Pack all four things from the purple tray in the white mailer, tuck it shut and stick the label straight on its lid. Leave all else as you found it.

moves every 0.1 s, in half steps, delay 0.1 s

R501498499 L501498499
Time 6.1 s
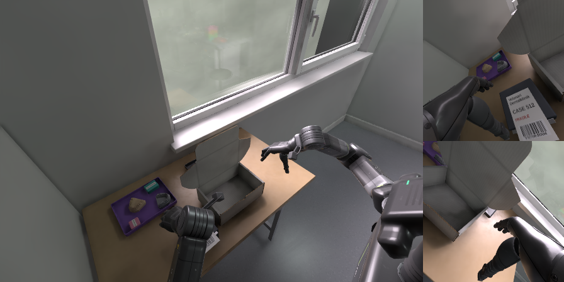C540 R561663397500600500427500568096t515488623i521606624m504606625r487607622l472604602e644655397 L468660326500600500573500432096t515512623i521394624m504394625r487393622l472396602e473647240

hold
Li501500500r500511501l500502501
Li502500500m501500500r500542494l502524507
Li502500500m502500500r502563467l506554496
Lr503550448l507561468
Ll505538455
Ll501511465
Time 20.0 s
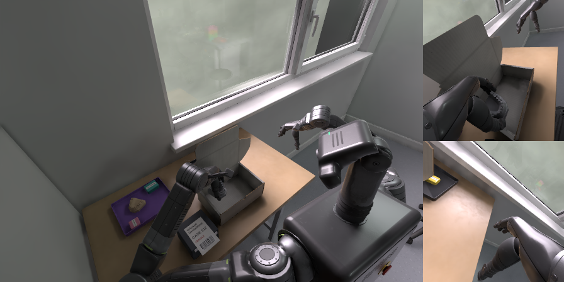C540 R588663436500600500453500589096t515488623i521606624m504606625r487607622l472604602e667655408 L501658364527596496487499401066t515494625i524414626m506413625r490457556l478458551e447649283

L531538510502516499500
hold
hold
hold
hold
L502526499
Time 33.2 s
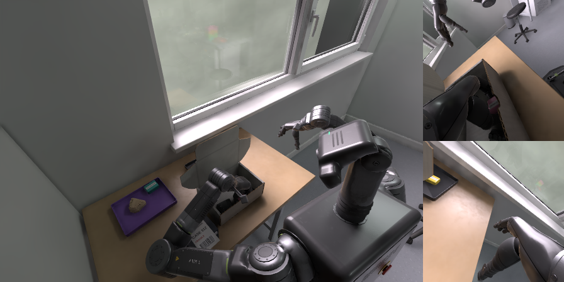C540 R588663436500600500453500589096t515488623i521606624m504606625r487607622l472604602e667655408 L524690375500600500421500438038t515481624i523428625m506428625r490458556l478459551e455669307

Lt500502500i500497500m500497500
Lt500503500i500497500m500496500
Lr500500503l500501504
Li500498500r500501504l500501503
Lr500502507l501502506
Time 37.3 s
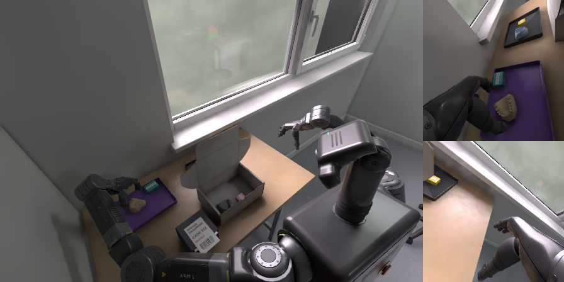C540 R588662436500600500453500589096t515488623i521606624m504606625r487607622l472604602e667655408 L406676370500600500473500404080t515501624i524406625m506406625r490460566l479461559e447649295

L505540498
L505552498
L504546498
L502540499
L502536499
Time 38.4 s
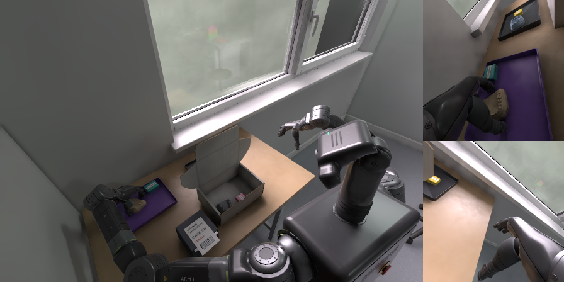C540 R588662436500600500453500589096t515488623i521606624m504606625r487607622l472604602e667655408 L406690370500600500473500404077t515499624i524407625m506407625r490460566l479461559e448655293

Lt500488500i500512500m500512500
Lt500494500i500511500m500512500
Lt500497500i500501500m500500499
Lt501489500i499502500m500501499r500500498l500500498
Lt501480499i499504500m500503499r500500497l501500497
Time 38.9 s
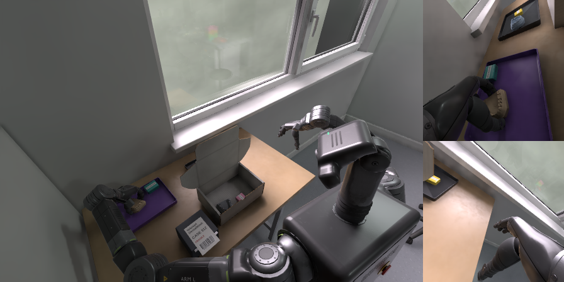C540 R588662436500600500453500589096t515488623i521606624m504606625r487607622l472604602e667655408 L406690370500600500473500404059t515491624i524418625m507417625r490460566l479461559e448655293

Li499507500m500506499
Lt501482498i500511499m500509499r500500497l501499497
L502498499t501483498r500500497
Lm499510498l500500498
Lr500500497l500500498
hold
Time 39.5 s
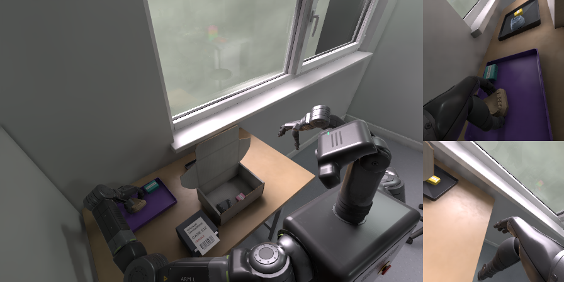C540 R588662436500600500453500589096t515488623i521606624m504606625r487607622l472604602e667655408 L406690370500600500473500404057t515489625i524418625m506417625r490460561l479460554e448655293

Li499510499m500508499r500499497l500499498
hold
L501498497
Lr499499499l500499499
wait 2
L510464493500502500500t502482498r500499499
L523430487500506500500
L552404474502516499500e492470464
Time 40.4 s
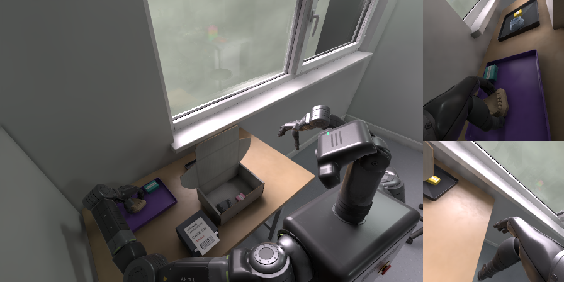C540 R588663436500600500453500589096t515488623i521606624m504606625r487607622l472604602e667655408 L408685369500600500472500404057t515489625i524418625m507417625r490458556l478458551e448654291

L581406461500524500500e495472445
L602412453500528500500e498474433
L609418450500530500500
L613428453499530498500
L615430454499532498500
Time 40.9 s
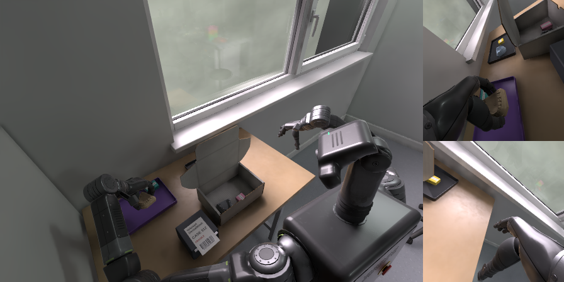C540 R588662436500600500454500589096t515488623i521606624m504606625r487607622l472604602e667655408 L427667360499600500454500411057t515489625i524418625m507417625r490458556l478458551e447649280

L620434459499532498500
L623438461499530498500
L630444467499528498500
L634452476499526498500
L635464491501522497500
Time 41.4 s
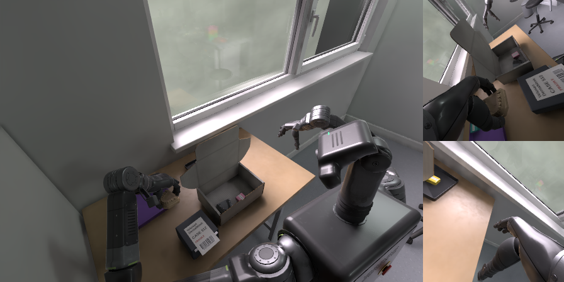C540 R588662436500600500453500589096t515488623i521606624m504606625r487607622l472604602e667655408 L455653351499600500434499425057t515489625i524418625m507417625r490458556l478458551e448644271

L638480507501518497500
L634496529501512497500e492512554
L632510548
L622524565499502498500
L612532576
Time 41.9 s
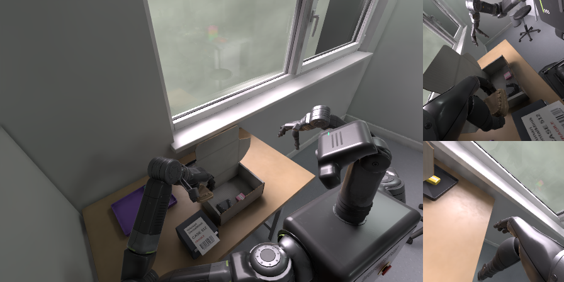C540 R588663436500600500453500589096t515488623i521606624m504606625r487607622l472604602e666656408 L486651356499600500426499432057t515489625i524418625m507417625r490458556l478458551e447646280

L603538587499498498500
L597538592502496499500
L592538596502494499500
L586536597
L572532586502496499500t500482498r500499499
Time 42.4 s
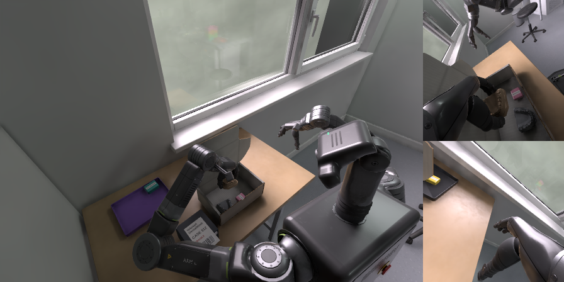C540 R588663436500600500453500589096t515488623i521606624m504606625r487607622l472604602e666656408 L512662379500600499428499431057t515489625i524418625m507417625r490458556l478458551e452654313

L556524569
L531514539
L512504517
hold
hold
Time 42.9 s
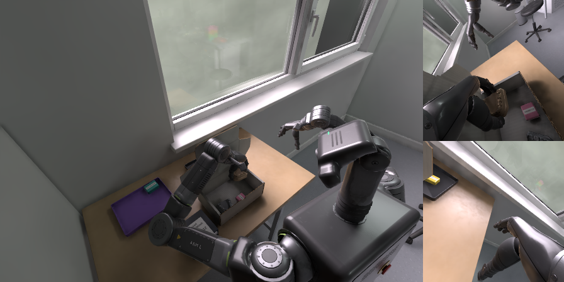C540 R588663436500600500453500589096t515488623i521606624m504606625r487607622l472604602e667656408 L520665389500600499429499430057t515489625i524418625m507417625r490457556l478458551e457655323

hold
hold
hold
L497498497
hold
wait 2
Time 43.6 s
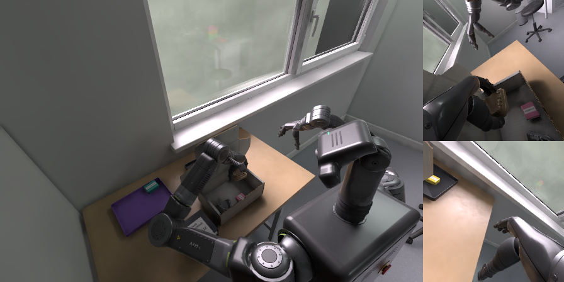C540 R588663436500600500453500589096t515488623i521606624m504606625r487607622l472604602e667656408 L519665389500600500429500430057t515489625i524418625m507417625r490457556l478458551e457656323

L499528498
L499558498
L501580497
L501580497
L499576498
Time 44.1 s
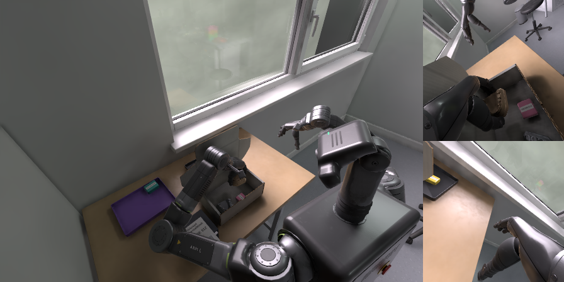C540 R588663436500600500453500589096t515488623i521606624m504606625r487607622l472604602e667656408 L519676389500600500429500430057t515489625i524418625m507417625r490457556l478458551e457660320

L499570498e501528473
L501552497
L501534497
L501516497t502482498
L499506498
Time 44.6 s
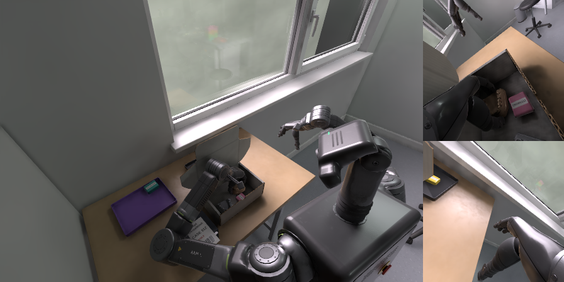C540 R588663436500600500453500589096t515488623i521606624m504606625r487607622l472604602e667655408 L519690389500600500429500430057t515489625i524418625m507417625r490457556l478458551e457667315

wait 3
Lt501491500i499505500m500504500
Lt500501500i500501500m500501500
Li500499500m500499500
Lt500501500i500498500m500498500
Lt500501500i500497500m500497500
Lt500502500i500497500m500497500
Lt500504500i500496500m500496500r500502504l500501501
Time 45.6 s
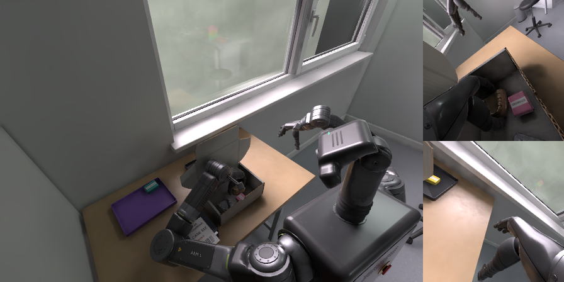C540 R588663436500600500453500589096t515488623i521606624m504606625r487607622l472604602e667655408 L519690389500600500429500430062t515492625i524415626m507415626r490457556l478458551e457667314

Lt500503500l500502505
Lr500502507l500501504
Ll500501503
L499478498r500500504l500500502
L500446496r500500502
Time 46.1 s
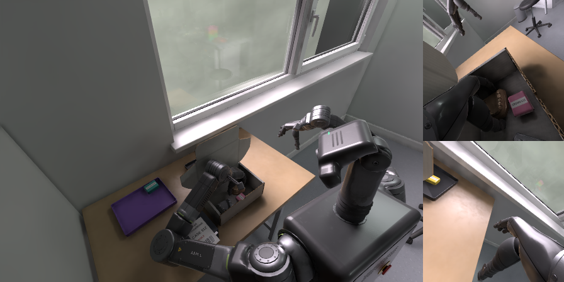C540 R588663436500600500453500589096t515488623i521606624m504606625r487607622l472604602e667655408 L519690389500600500429500430069t515495625i524411626m507411626r490460563l478460556e457667315

L499408494500502500500r500500502l501500502
L498388490500504500500r500500502
L480386476500506500500l500500502
L450404453500510500500
L422426430500514500500l500500501
